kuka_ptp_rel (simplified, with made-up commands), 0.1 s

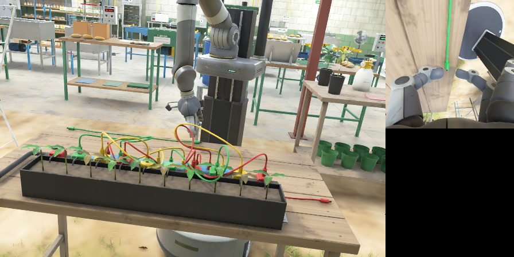R joints 11 45 4 135 26 15 117, 357 10 48, -16 18 -97, -93 -36 9, 24, tips 0 -25 157, 30 124 158, 0 23 160, -30 123 158. Torso joints 875. Base. Camera 1640 534 572, -87 -36 -34, -41 91 9

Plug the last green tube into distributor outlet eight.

PTP_REL {A1 0.51, A2 1.84, A3 0.51, A4 -0.78, A5 0.57, A6 -1.26, A7 -0.18}
GRIP(24.7)
